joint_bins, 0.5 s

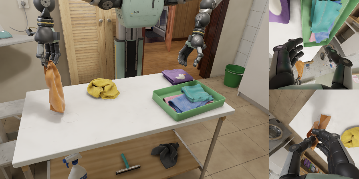R joints 140 72 -137 82 -84 4 -45, 508 -619 1047, 17 -14 -98, -75 62 -22, 0, tips 0 -4 143, 23 3 144, 0 13 147, -23 4 144. L joints 107 38 -113 110 -44 -1 -12, 581 56 983, 31 -42 -85, 95 16 27, 63, tips 0 41 145, 23 -39 146, 0 -40 147, -23 -39 146. Torso joints 733. Base. Camera 1327 -592 1374, -78 36 -51, 40 92 3

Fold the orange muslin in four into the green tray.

133 108 132 143 128 138 157 0 128 128 128 128 128 128 128 128 128 128 128 128 114 144 134 141 154 121 126 104 128 125 128 128 131 128 128 131 128 128 130 128 128 128 128 128
